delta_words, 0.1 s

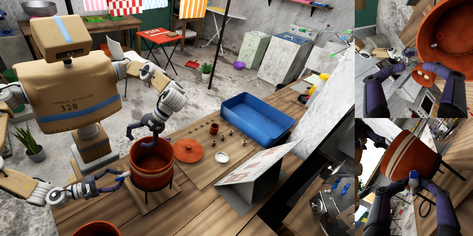R -179 727 443, 91 -6 41, 27 84 -47, 14, tips 0 -16 145, 0 15 145. L -112 567 495, -56 81 -16, 83 56 -9, 33, tips 0 25 130, 0 -25 131. Base. Camera 907, 6 65 76, 100 -9 0

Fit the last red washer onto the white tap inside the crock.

R right 5 up 1 away 4 tipaway 0 close 14t500526486i500463477 L down 20 away 1 tipnear 11 cw 19 tipright 5 open 1t500500500i500500500 B500500500
